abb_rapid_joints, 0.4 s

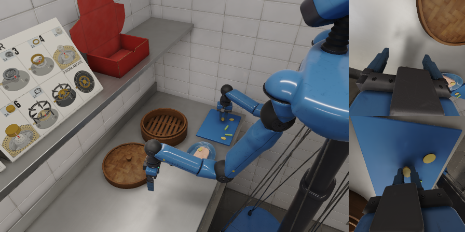R joints 4 15 82 0 -98 53, 528 -247 38, 0 0 -100, -83 -55 1, 21. L joints 30 17 95 0 -109 0, 479 446 121, 4 2 -100, 50 -87 0, 94. Torso joints 830. Base. Camera -106 946 1155, 51 -57 -64, -75 -66 -1
T_ROB_R: MoveAbsJ [3.9,15.0,82.2,-0.1,-97.5,52.7], vmax, fine, tool0;
T_ROB_R: g_MoveTo 21.4;
T_ROB_L: MoveAbsJ [30.0,16.9,94.5,0.1,-108.7,0.0], vmax, fine, tool0;
T_ROB_L: g_MoveTo 94.0;
Set_torso [829.9];
Set_base [0.0,0.0,0.0];

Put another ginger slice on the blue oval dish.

T_ROB_R: MoveAbsJ [-5.3,12.0,90.0,-0.1,-102.2,66.2], vmax, fine, tool0;
T_ROB_R: g_MoveTo 21.0;
T_ROB_L: MoveAbsJ [30.0,16.9,94.5,0.0,-108.7,0.0], vmax, fine, tool0;
